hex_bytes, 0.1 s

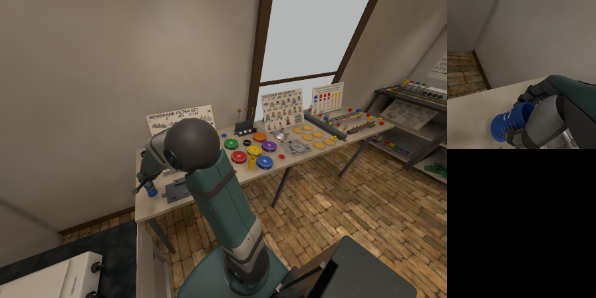R -362 617 431, 0 100 0, -79 0 62, 34, tips 16 22 124, 24 70 125, 6 72 126. Base. Head -38 41. Camera 709, 0 65 76, 100 0 0

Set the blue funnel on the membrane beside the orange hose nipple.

6FE7FE7A1800800875CC6800800800800800800800800800800800800800800
